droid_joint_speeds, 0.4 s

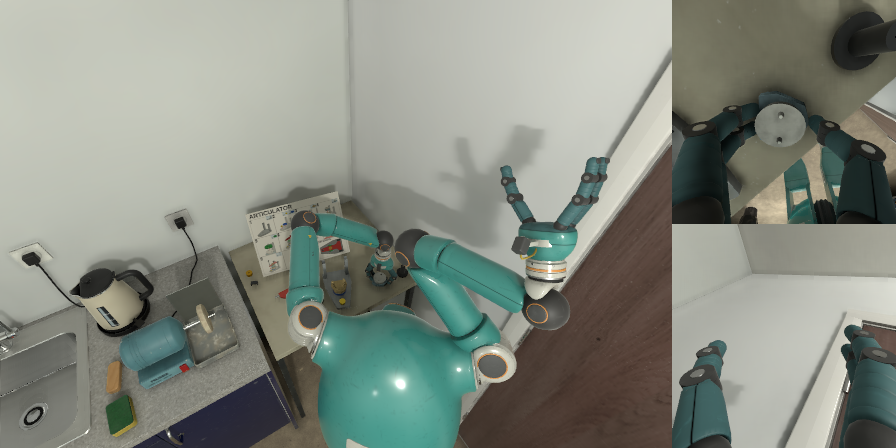R joints 159 -11 42 132 -32 -109 -12, 129 -207 1682, 63 14 77, -56 -61 57, 126, tips 0 -75 146, 12 74 147, -12 74 147. L joints 109 43 -103 102 -81 62 -27, 437 67 879, 0 0 -100, -23 -97 0, 53, tips 0 36 145, 12 -34 146, -12 -34 147. Torso joints 469. Base. Camera -384 25 2045, 67 17 -72, 20 -98 -5

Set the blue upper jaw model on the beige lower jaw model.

[0.00, 0.00, 0.00, 0.00, 0.00, 0.00, 0.00, 0.00, 0.000, 0.000, 0.000, 0.000, 0.000, 0.000, 0.000, 0.000, 0.000, 0.01, 0.01, 0.00, 0.01, 0.01, 0.01, 0.00, 0.71, 0.000, -0.031, -0.009, 0.000, 0.028, -0.007, 0.000, 0.027, -0.007, 0.000, 0.000, 0.000, 0.000]
